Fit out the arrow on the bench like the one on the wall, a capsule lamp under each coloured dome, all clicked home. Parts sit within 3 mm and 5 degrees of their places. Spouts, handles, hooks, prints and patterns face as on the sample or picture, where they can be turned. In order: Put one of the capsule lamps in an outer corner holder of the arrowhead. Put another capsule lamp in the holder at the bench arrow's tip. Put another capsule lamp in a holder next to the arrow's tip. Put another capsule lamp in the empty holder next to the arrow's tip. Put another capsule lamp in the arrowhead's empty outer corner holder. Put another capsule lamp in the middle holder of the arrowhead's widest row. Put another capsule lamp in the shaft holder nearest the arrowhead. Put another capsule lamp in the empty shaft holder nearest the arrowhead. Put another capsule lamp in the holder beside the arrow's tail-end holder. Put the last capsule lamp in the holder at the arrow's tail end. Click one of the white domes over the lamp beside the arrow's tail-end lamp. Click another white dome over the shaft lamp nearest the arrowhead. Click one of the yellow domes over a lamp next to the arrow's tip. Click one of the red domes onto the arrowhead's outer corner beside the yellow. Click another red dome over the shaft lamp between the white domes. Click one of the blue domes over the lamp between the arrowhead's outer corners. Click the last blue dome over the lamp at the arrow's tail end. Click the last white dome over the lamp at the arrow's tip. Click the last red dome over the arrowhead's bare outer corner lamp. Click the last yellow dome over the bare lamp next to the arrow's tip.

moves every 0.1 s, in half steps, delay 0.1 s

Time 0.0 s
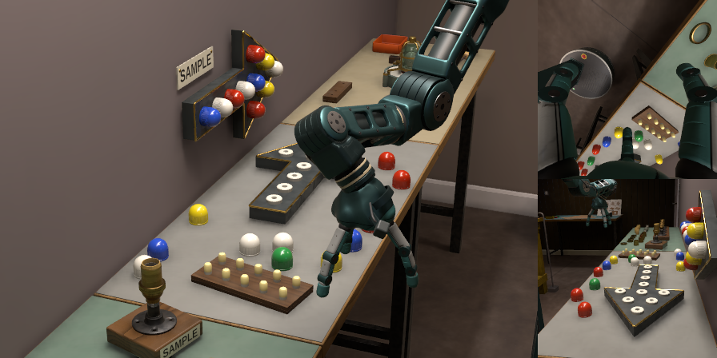C523 R537677568500600500405500530148t500416653i573542653m427542653e565623622

hold
R490498498497498503500t500506500i495497500m505497500
R478494496494492508500t500512500i490494500m510494500
R459488490489486515500i490494500m510494500
R441482488485482522500t500509500i491495500m509495500
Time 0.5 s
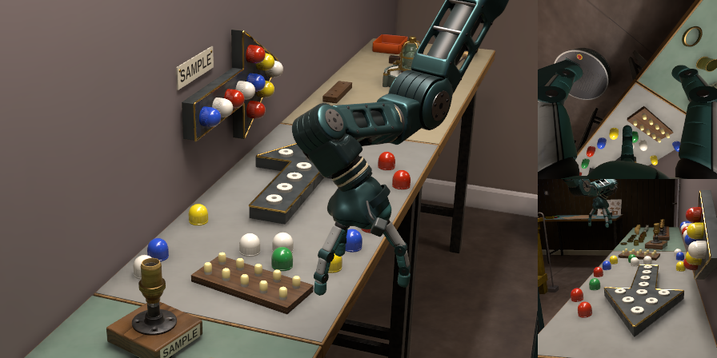C523 R533676567496600497404497527135t500424653i566538653m434538653e564623622

R433478487483478526500t500506500i491495500m509495500
R433474490484476527500t500505500i491495500m509495500
R435470490484476527500t500505500i491495500m509495500
R435470493487474528500t500507500i491495500m509495500
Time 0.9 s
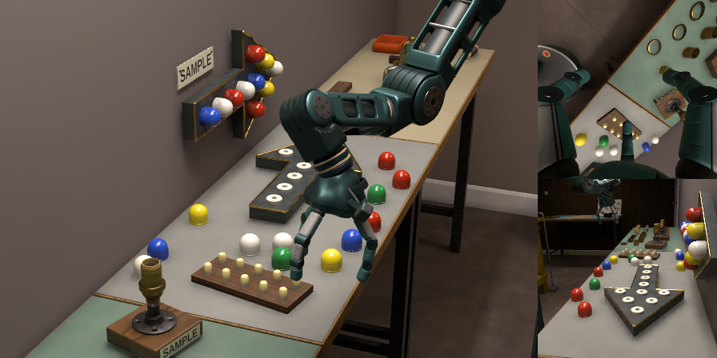C523 R519671564479596483403481512113t500433653i555532653m445532653e561621622

R437470495490474528500t500508500i491495500m509495500
R439468495490474528500t500508500i490494500m510494500
R442466498491472526500t500508500i490494500m510494500
R445466501494472527500t500508500i490494500m510494500
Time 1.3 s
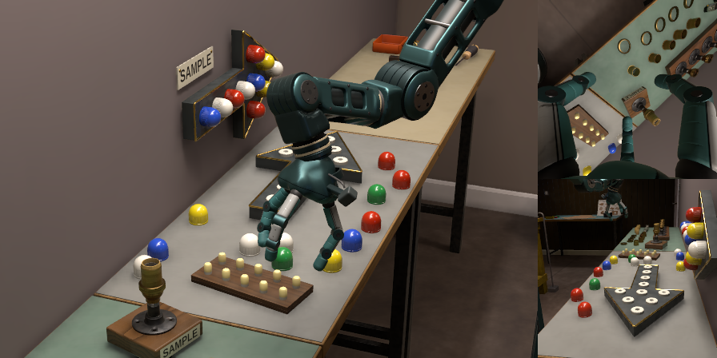C523 R503663563464587468409459493088t500443653i543525653m457525653e557618623

R446466505495472528500t500508500i490494500m510494500
R448466508497472527500t500508500i489494500m511494500
R453468510498470525500t500511500i489494500m511494500
R454468511501470526500t500512500i489494500m511494500
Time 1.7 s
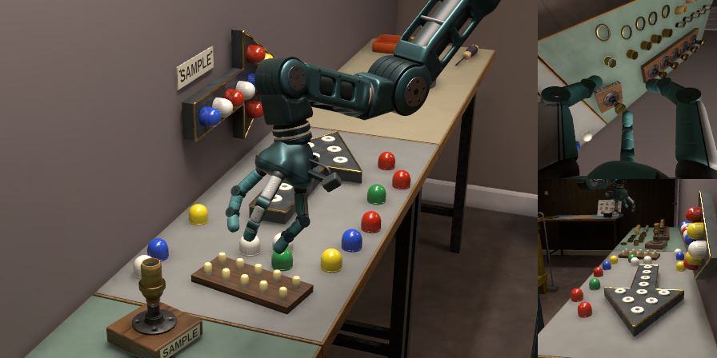C523 R493657564456580458420444478066t500451653i533519653m467519653e555617624

R458472513504470526500t500512500i495497500m505497500
R462474518506470524500t500513499i495497499m505497499
R463474522507470523500t500513499i496498499m504498499
R467476524509470522500t500504498i492495497m508495497
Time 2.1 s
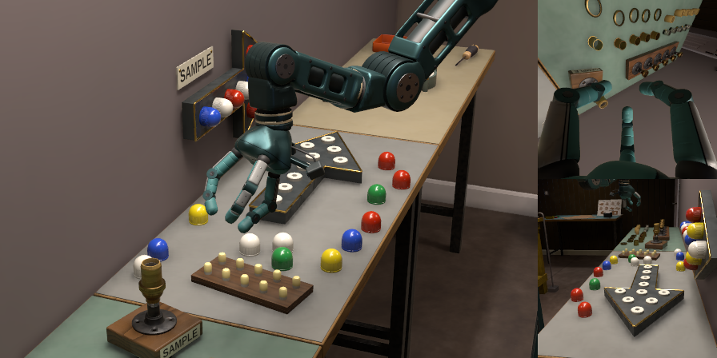C523 R484650567453573450439432459044t500467653i525514653m475514653e552616626

R470480527512468519500t500513495i479488490m521488490
R473484530513468518500t500503501i500500501m500500501
R475486533516470518500t500508498i494496497m506496497
R478490535517470517500t500515495i487493493m513493493
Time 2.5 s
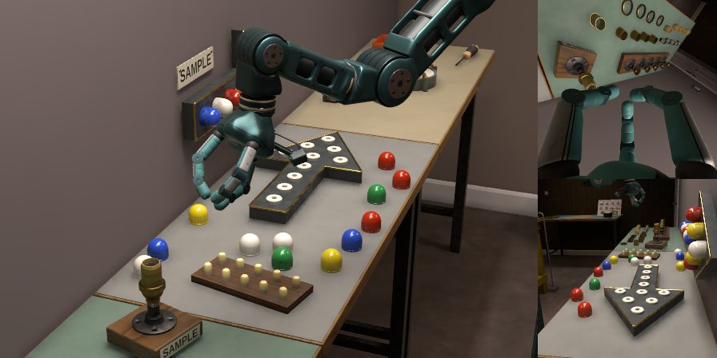C523 R477646574455571445464430439022t500477651i515509650m485509650e549614628

R481492538519468515500t500498502i507504503m493504503
R483496544519468512500
R486498547521470511500t500489505
R488502550524470509500
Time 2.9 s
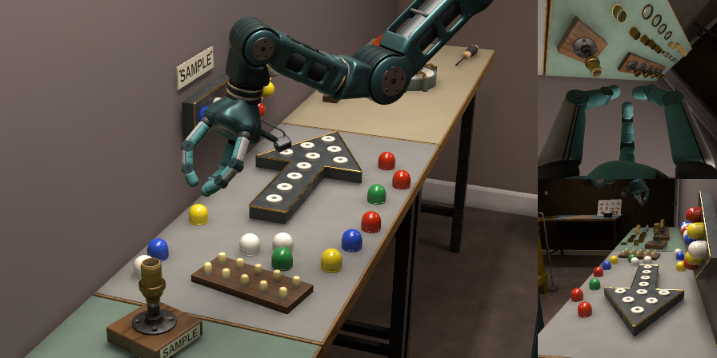C523 R473645583462575446487437423030t500476653i520511652m480511652e547614631

R493504552525470507500t500499500
R495506555527472506500
R498508558527472503500
R499508562527472500500
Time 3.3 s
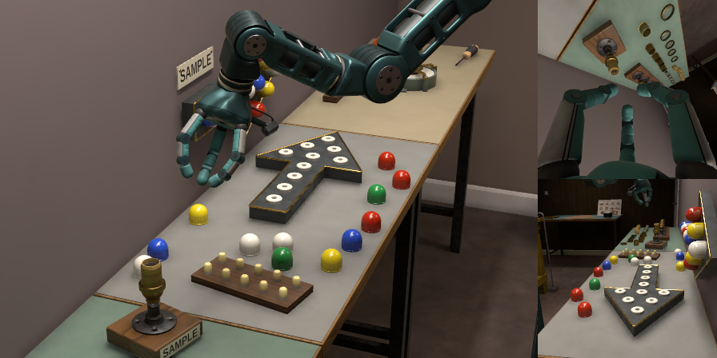C523 R472646596470583453507453412034t500475653i522513653m478513653e546615634

R502508565527472500500
R503510567528474499500
R504510568529474496500
R508508570529476493500
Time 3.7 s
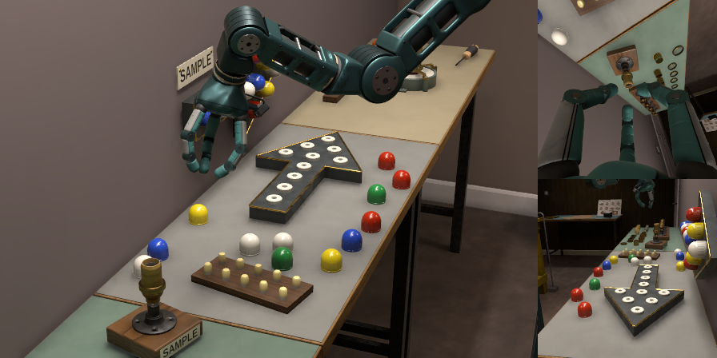C523 R473648611479592466525472407034t500475653i522513653m478513653e545616638

R511508573530476492500
R512508574532476491500
R514504576530478489500
R515502575531478486500
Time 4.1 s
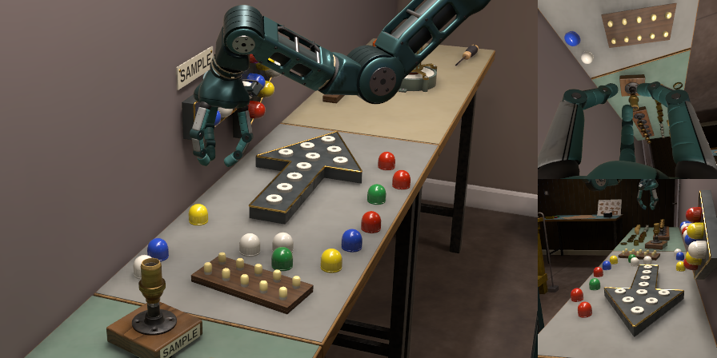C523 R476650627491598485540490409034t500475653i522513653m478513653e545618641

R514500565526482487500
R513500550519486488500
R508500530512492492500
R503500513
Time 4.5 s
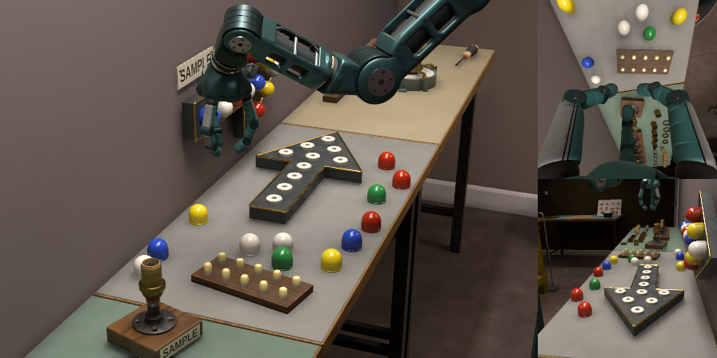C523 R479650638500600499549499413034t500475653i522513653m478513653e545618643

hold
hold
hold
R500508500e501508499
R500522500e501522499
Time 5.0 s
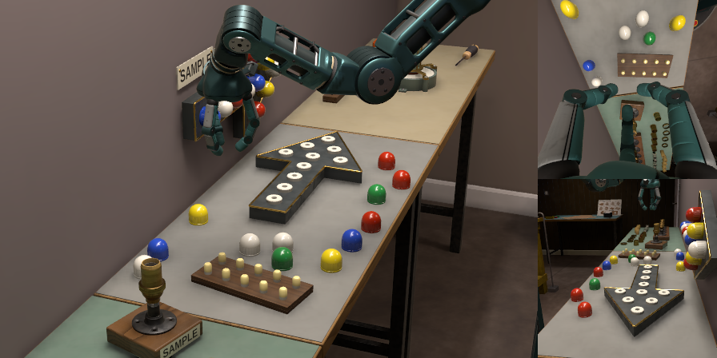C523 R479651639500600500550500413034t500475653i522513653m478513653e545619644

R500536500e501536499
R500546500e501544499
R500552500e503546500
R500548500e503544500
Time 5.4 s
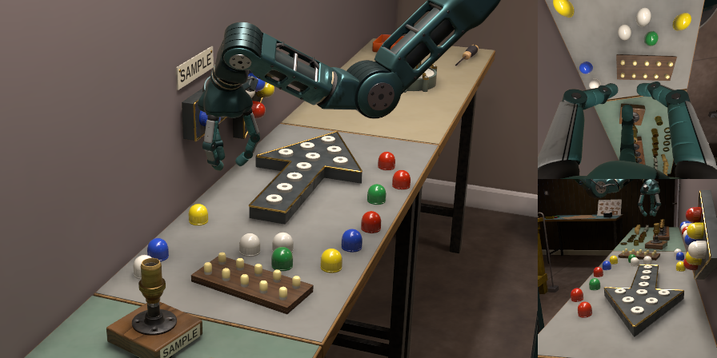C523 R479659639500600500550500413034t500475653i522513653m478513653e546625644

R500540500e500540500
R500538500e499540499
R500540500e500542500
R500544500e500542500
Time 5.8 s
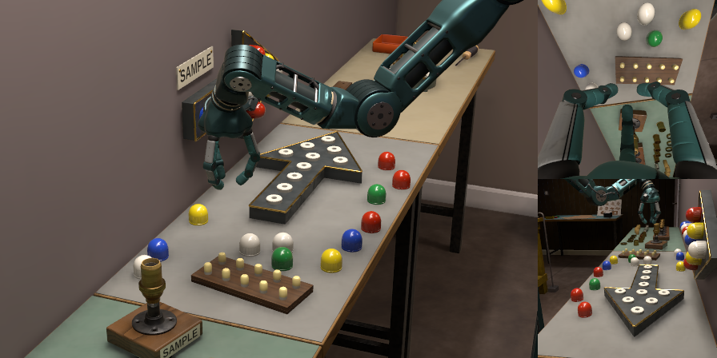C523 R479668639500600500550500413034t500475653i522513653m478513653e546634644

R500540500e500540500
R500538500e500540500
R500538500e500540500
R500536500e499540499
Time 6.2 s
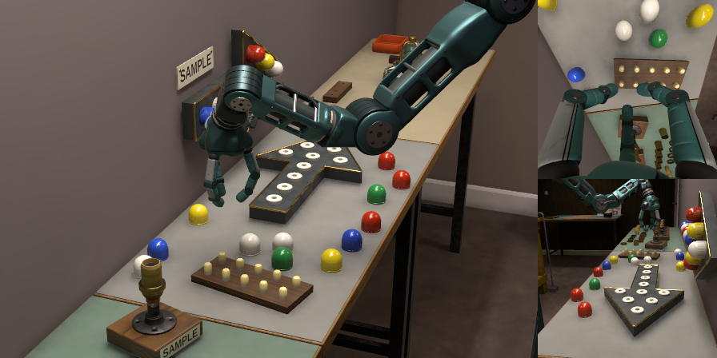C523 R479679639500600500550500413034t500475653i522513653m478513653e546646644

R500526500e496536498
hold
hold
hold
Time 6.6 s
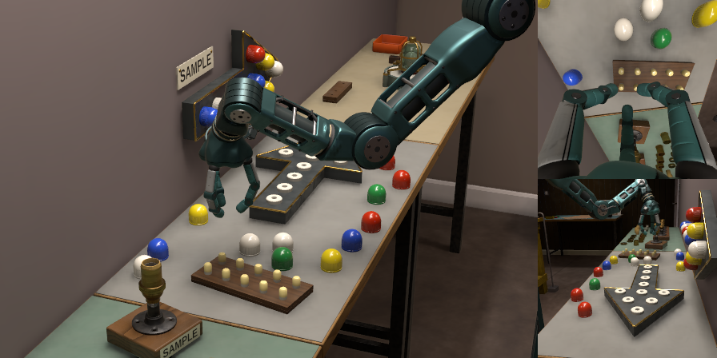C523 R479681639500600500549500413034t500475653i522513653m478513653e545650643

hold
hold
R497516503500494500500
R496532504500486500500
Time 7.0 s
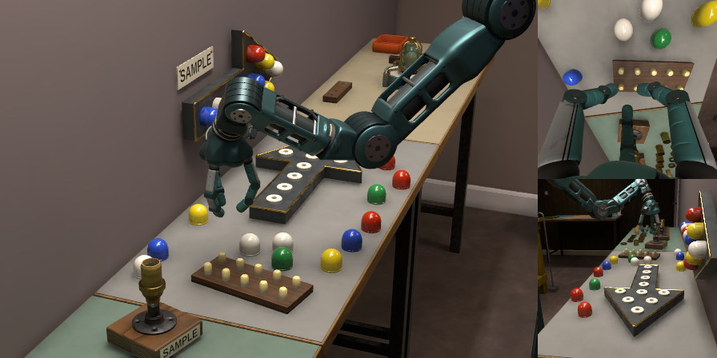C523 R479683639500600500551500414034t500475653i522513653m478513653e546650644

R493550507500480500500
R488562508500474500500
R490570509500470500500
R491566508500470503500
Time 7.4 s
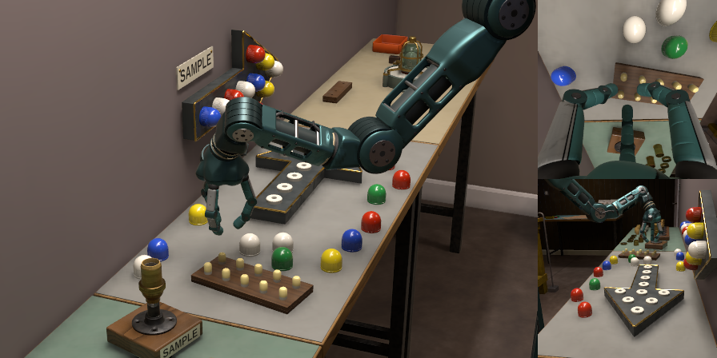C523 R477693640501600500564500423034t500475653i522513653m478513653e548653646

R494556505500476503500
R496540504500484500500
R499522501500492500500
R500510500
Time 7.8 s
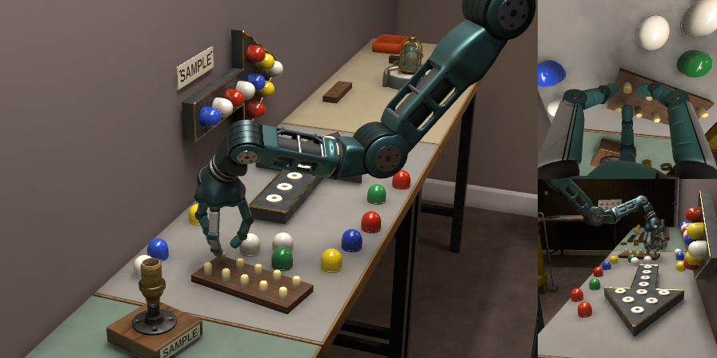C523 R476705642501600500575500434034t500475653i522513653m478513653e552657648

hold
hold
hold
R499514499t500505500i495497500m505497500
R499526499
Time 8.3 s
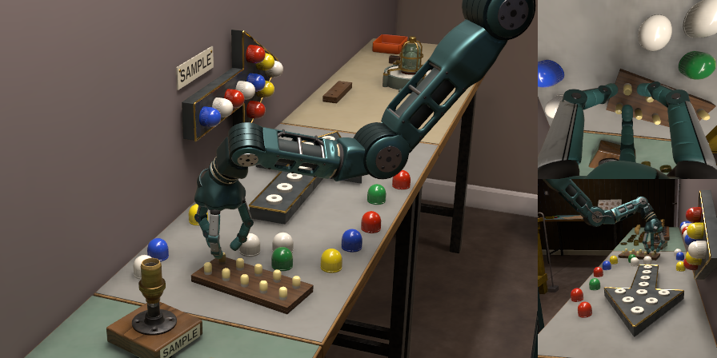C523 R476705642500600500575500434034t500475653i522513653m478513653e552657648

R499526499t500505500
R499518499t500505500i495497500m505497500
R500510500t500505500i495497500m505497500
Rt500505500i495497500m505497500
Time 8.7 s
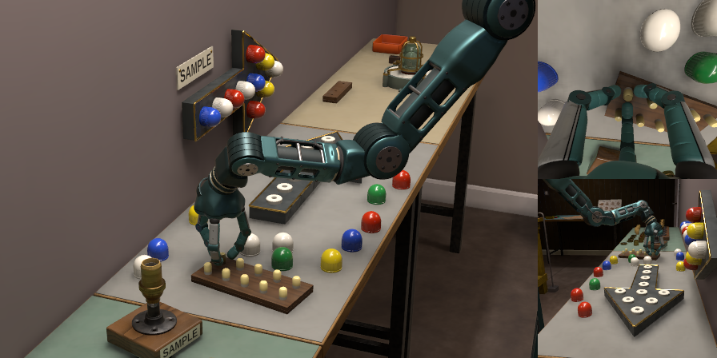C523 R476710641500600500575500434020t500482653i516509653m484509653e552657648

Rt500505500i495497500m505497500
Rt500505500i495497500m505497500
Rt500501499i498499499m502499499
R500498500t500513493i483490489m517490489
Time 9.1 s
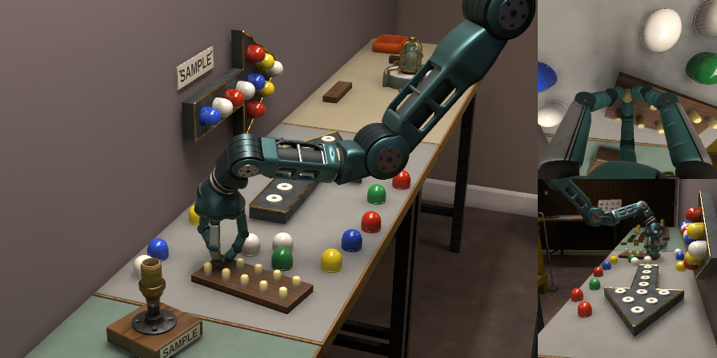C523 R476710641500600500575500434012t500486653i513507654m488507654e552658648

R500490500t500524484i469482475m530483475
R500478503t500532477i462478463m538478464
R508470515500502500500t500529480i465480468m535480468
R518468532500506500500t500523486i471483477m529484477
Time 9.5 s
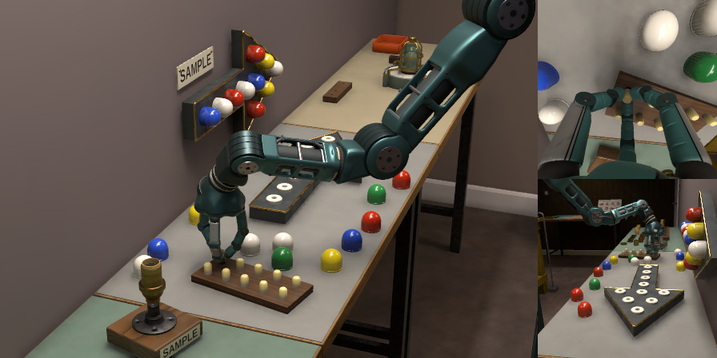C523 R476707642500600500575500434008t500487651i511506652m490506652e552658649

R531470556500510500500t500522487i472484479m527484479
R541474576500512500500
R550478589500512500500t500523486i470483477m529483477
R552480595500512500500t500526483i467481472m532481472
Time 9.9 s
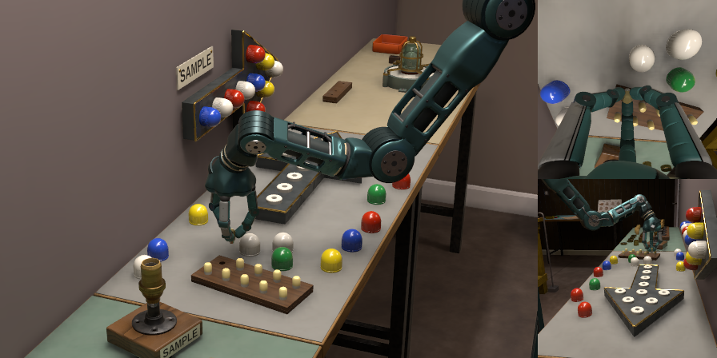C523 R482701652500600500571500429009t500487652i511506652m489506652e557662653

R552484595501514499500t500529480i465479467m535480468
R552486598501514499500t500530479i463479465m536479466
R552488598500514497500
R554488597500514497500t500528481i465480469m534480469
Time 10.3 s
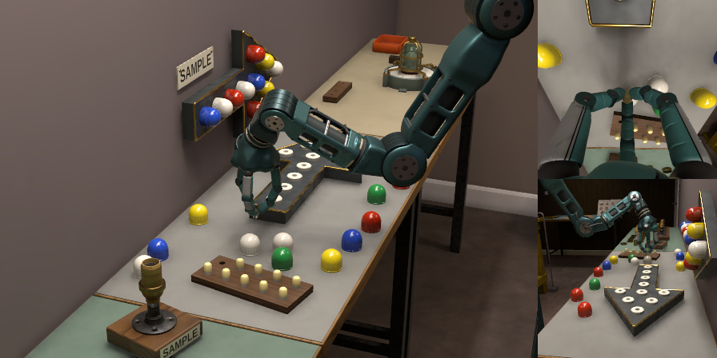C523 R493698673499600500563500423008t500487651i511506652m490506652e565668662

R554490597500514500500t500525484i468482474m531482474
R554492597500514500500t500522487i472483478m528484478
R552492595501514499500m527484479
R552494598501514499500i472484478
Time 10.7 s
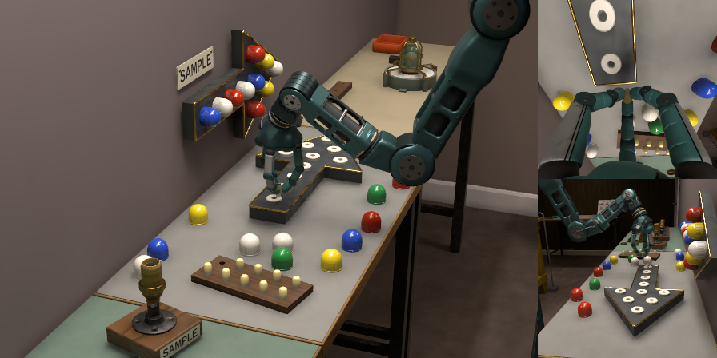C523 R507695697500600499554500416008t500487652i511506652m489506652e573671671

R552496598501514499500
R554496597501514499500
R554496597501514499500
R554496597501514501500
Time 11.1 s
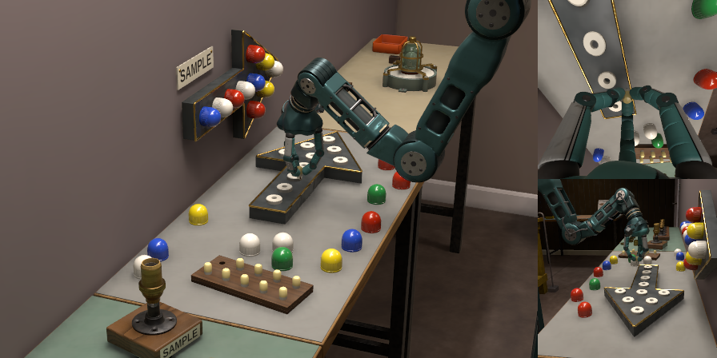C523 R517694715500600500546500411009t500487652i511506652m489506652e576671677

R552498598501514501500
R552500598501514499500
R551504597501514499500
R552506595501514499500
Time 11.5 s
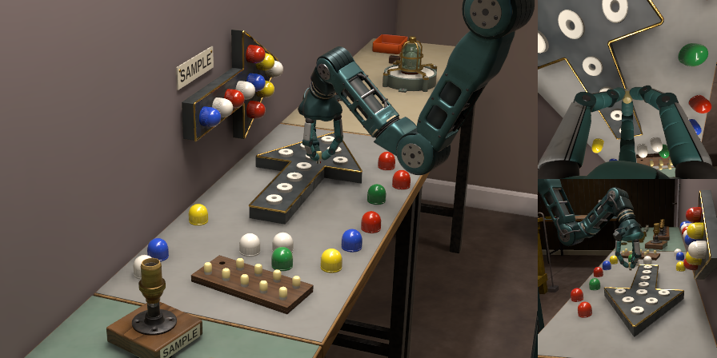C523 R530694739500600500535500406009t500487652i511506652m489506652e579670687

R549510585500512500500
R541512573500510500500t500523486i471483477m529483477
R528516553503508500500t500526483i467481472m532481472
R518518532503506500500t500522487i472484479m527484479
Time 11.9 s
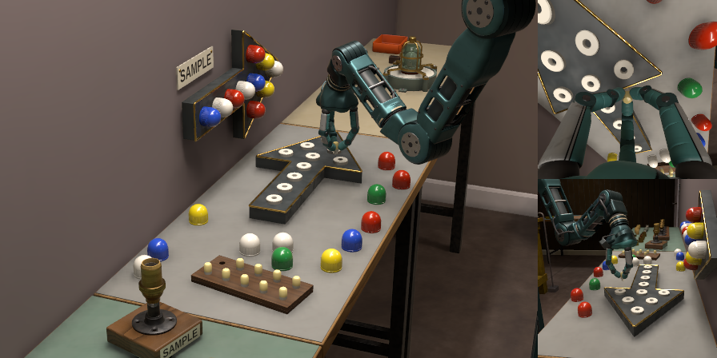C523 R539696755500600499527499404009t500487652i511506652m489506652e581669693

R508514515
R501508504
Ri472484478
hold
